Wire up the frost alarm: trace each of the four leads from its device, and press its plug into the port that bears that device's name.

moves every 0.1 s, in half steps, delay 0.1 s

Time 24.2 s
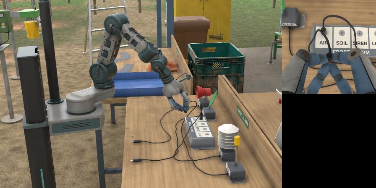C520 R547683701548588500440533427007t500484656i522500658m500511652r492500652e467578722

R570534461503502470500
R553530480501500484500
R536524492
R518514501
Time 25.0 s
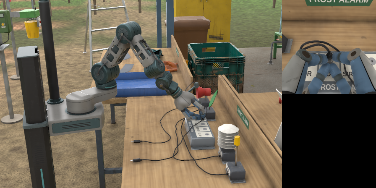C520 R565691692567575501449547428007t500484655i522500658m500511652r492500652e481586709

R498508502504500498500
R496512502508500494500
R498514500
R500512498
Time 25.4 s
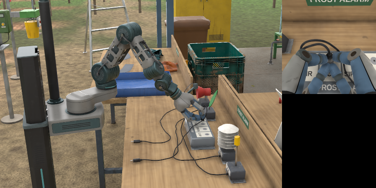C520 R564692693569573503450550429007t500484655i522500658m500511652r492500652e481587708

R500510500
R500510500
R498508500
R500508500
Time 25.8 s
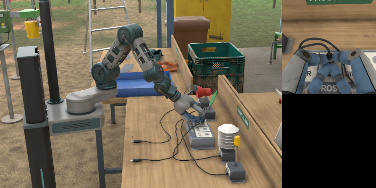C520 R564694693569572503451551430007t500484655i522500658m500511652r492500652e483589706

R500510500
R500510500
R500510500
R500512500
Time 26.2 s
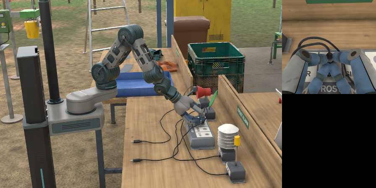C520 R564695693570572503451551429007t500484655i522500658m500511652r492500652e483589706

R500512500
R498514500
R498516500
R500516500
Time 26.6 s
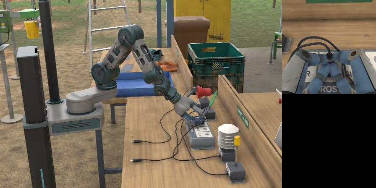C520 R564696692570571503451551429007t500484655i522500658m500511652r492500652e484590705

R500514502
R498514502
R498516502
R498518502502500504500
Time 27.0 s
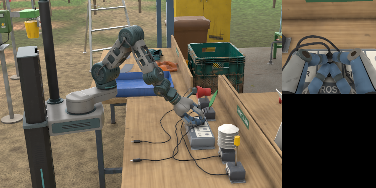C520 R564697692570571503451551429007t500484655i522500658m500511652r492500652e484590705

hold
hold
R498512502t500515492m500485491r514500491
R498506502
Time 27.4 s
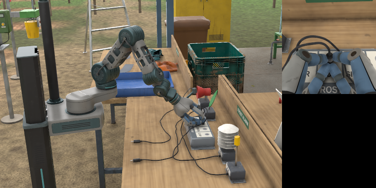C520 R564697692571571504451552430007t500484655i522500658m500511652r492500652e484591704

R498500500
R498496500
hold
hold
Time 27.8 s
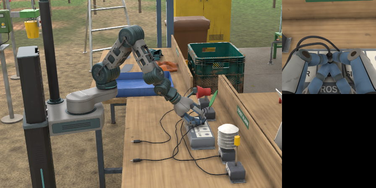C520 R564697692569572504451551430007t500484655i522500658m500511652r492500652e484590705

Ri471500483m500486491r513500491
Rt500508495i479500488m500493495r506500496
Rt500497500i494500496m500507502r491500503
Rt500488502i505500499m500516505r481500505
R500496502t500487502i506500499m500516505r481500505
Rt500488502i507500500m500517505r485500504
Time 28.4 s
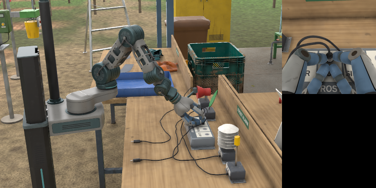C520 R564696692569572504450551430015t500481656i523500657m500514653r486500654e484590705

Rt500495501i506500500m500515504r488500503
Rt500499500i502500500m500514504r488500503
Rt500502500m500515504r488500503
R496506500m500515505r488500504
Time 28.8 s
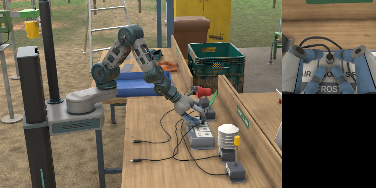C520 R565695693570572504451551430033t500470658i530500657m500522655r477500655e483589705

R494504500m500516505r488500504
R492502498m500516505r488500504
R486498499
R472494497m500514504r490500503
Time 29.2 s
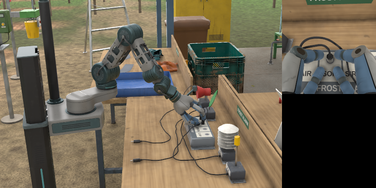C520 R564694693570572504451551430036t500472658i529500657m500527657r472500657e483589706

R454486496500500504500i499500500m500512503r493500502
R425474489499500518500m500509502r497500501
R403462480499500534500m500503501r505500499
R395460475500500546500m500492498r508500498
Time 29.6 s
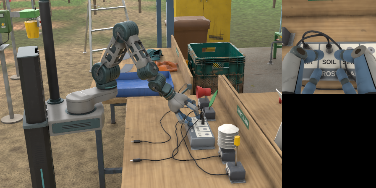C520 R557692692568573504449550430047t500472658i529500657m500538660r463500660e475584708

R397466472498500552500m500489498
R403472470498500554500m500490498
R405476470498500556500m500494498
R409482470498500556500
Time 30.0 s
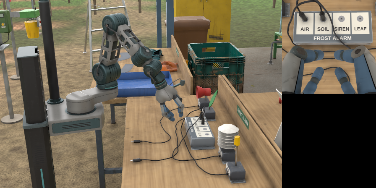C520 R535684687541591503437531429042t500472658i528500657m500532659r470500658e464576716

R413488470498500554500r501500500
R415494470498500554500
R417498470498500554500
R423506473498500554500
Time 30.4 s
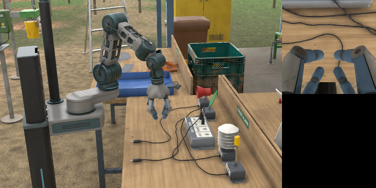C520 R512681679500600501430501429037t500472658i528500657m500528657r471500658e465576715

R427514473498500554500
R431526475498500556500
R435536477498500554500
R449548482498500548500
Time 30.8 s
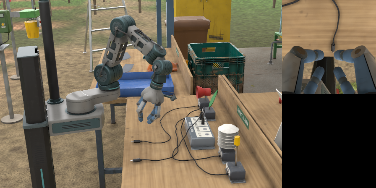C520 R496684674463593501435474429037t500472658i528500657m500528657r471500658e477580709

R463556488498500540500e585560466
R480552491499500524500
R490542496
R496522498
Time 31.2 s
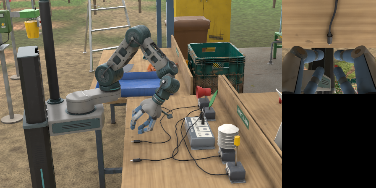C520 R487694671439579501444457429037t500472658i528500657m500528657r471500658e493591701

hold
hold
hold
R500518502498500510500
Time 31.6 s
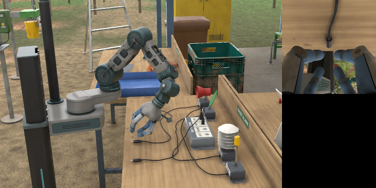C520 R486697671438579500444457429037t500472658i528500657m500528657r471500658e494592700

R502536502499500522500
R506542502499500524500
R504536500499500520500
R500526500499500512500
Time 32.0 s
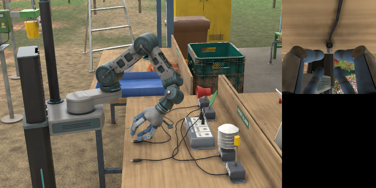C520 R487702671429571500450450429037t500472658i528500657m500528657r471500658e503600698

R500518500t500506500i495500501m500495500r507500500
R500510500t500502500i499500500m500499500r503500499
R500508500t500505498i494500498m500493498r508500497
R502506500t500505500i495500500m500495500r506500500
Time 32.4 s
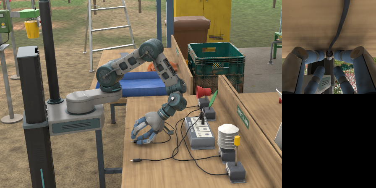C520 R487706671426567500453447430032t500475658i526500658m500526657r475500658e507606697

R502506500i497500501r504500501
R500506500t500498501i503500501r502500501
R498506500t500496500m500496500r503500500
R498508500t500502499i498500499m500498499r503500498
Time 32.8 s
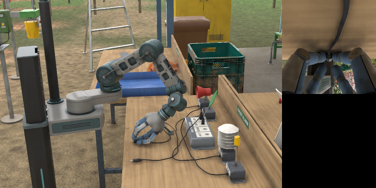C520 R487707671426567500452447430023t500479657i522500657m500521657r480500658e507606697

Rt500505499i493500498m500494497r507500497
Rt500508498i489500497m500491495r511500495
Ri489500496
R498502500t500509496i486500494m500491495r510500495
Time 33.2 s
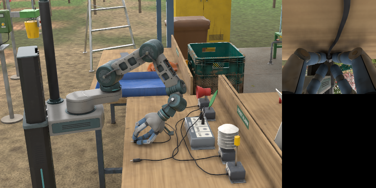C520 R487707671426567500452447430018t500480657i521500656m500517656r484500656e507607697

R500484500t500517491i475500487m500483490r516500489
R506462500502500498500t500522487i467500479m500476484r523500483
R522432501501500482500t500517491i474500485m500484490r515500490
R540416504501500466500t500511495i483500491m500493496r506500496
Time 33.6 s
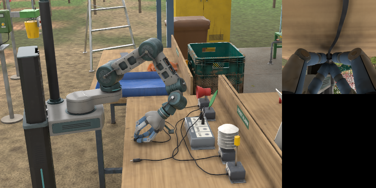C520 R487705671426567500452447430010t500481656i520500656m500511652r492500652e506604697

R552422508500500456500i482500491m500492496r507500496
R558440507500500452500t500514493i478500488m500489493r511500493
R564454505500500450500t500516491i474500485m500485490r515500490
R568464505502500448500t500519490i471500483m500482488r518500488
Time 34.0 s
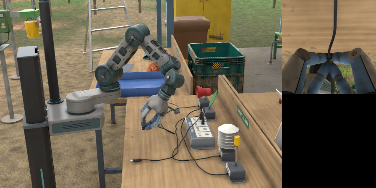C520 R498689672450586500439464429011t500481656i521500656m500511652r491500652e489587705

R570474507502500448500t500520489i468500480m500479486r520500486
R572480505500500448500t500521488i467500478m500478484r521500484
R574486507500500448500
R576490507502498448500
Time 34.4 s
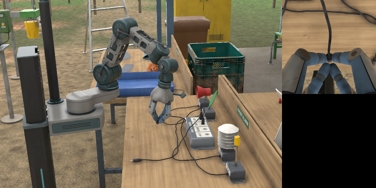C520 R512684673480598500431485429009t500482656i520500656m500510652r493500652e475581710

R580496507502498446500
R582502508502500446500
R582506508502500446500
R584510508502500446500
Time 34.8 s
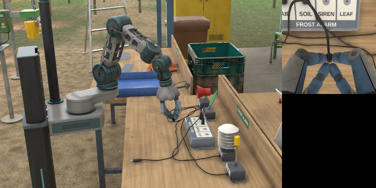C520 R532682675522598500432515428009t500482656i520500656m500510652r493500651e469579711

R588518506502500446500
R590526506502498448500
R586532504500500458500
R576534503501500470500
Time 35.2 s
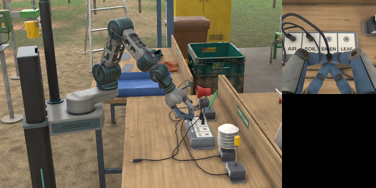C520 R551684677556583501443539428009t500482656i520500656m500510652r493500651e473582706

R556532504501500484500
R538528502500500494500
R520516499
Rt500518490i469501480m500481487r518500487
